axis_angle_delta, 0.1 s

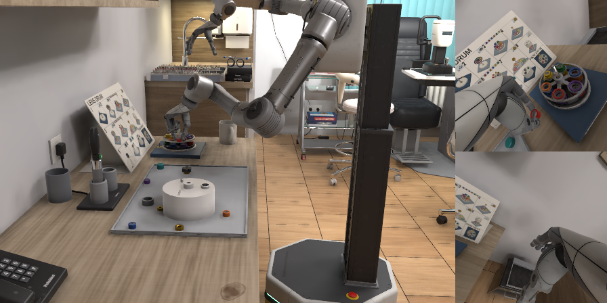R 634 -296 379, 0 0 -100, 100 -8 0, 104, tips 9 -10 133, 25 112 135, 7 113 135, -11 113 131. L 620 144 95, -3 0 -100, -98 22 3, 7, tips 16 -33 134, 17 -65 136, 7 -48 69, -11 -45 61. Base. Camera 118 1794 574, 18 -94 -30, -98 -19 1

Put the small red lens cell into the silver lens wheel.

right position: 0.0 0.0 0.0
left position: 0.4 -4.6 1.2; rotation: -0.03 0.34 0.94 1.6; gripper: 0.0; thumb: 0.1 -1.2 -0.3; index: 0.1 1.0 -0.3; middle: 0.0 -0.1 -0.1; ring: 0.0 -0.1 -0.1
